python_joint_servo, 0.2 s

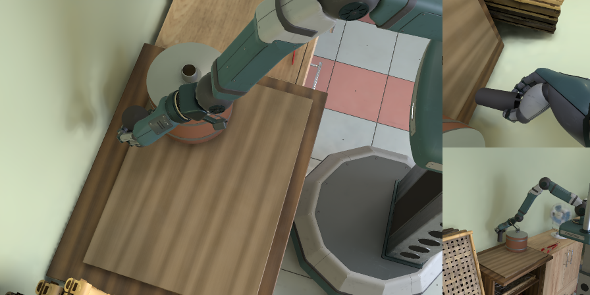R joints -21 55 98 -28 -57, 687 215 195, 60 -31 -74, 46 89 0, 36, tips 15 18 124, 21 69 125, 4 68 125. Torso joints 854. Camera 370 659 1331, 10 -36 -93, -96 -28 0
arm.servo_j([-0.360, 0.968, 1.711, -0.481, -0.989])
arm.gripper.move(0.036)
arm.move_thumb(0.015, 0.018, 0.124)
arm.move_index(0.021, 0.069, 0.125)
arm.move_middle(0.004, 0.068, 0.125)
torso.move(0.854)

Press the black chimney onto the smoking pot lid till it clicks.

arm.servo_j([-0.338, 0.825, 1.810, -0.437, -0.988])
arm.gripper.move(0.021)
arm.move_thumb(0.017, 0.042, 0.119)
arm.move_index(0.020, 0.054, 0.120)
arm.move_middle(0.005, 0.060, 0.122)
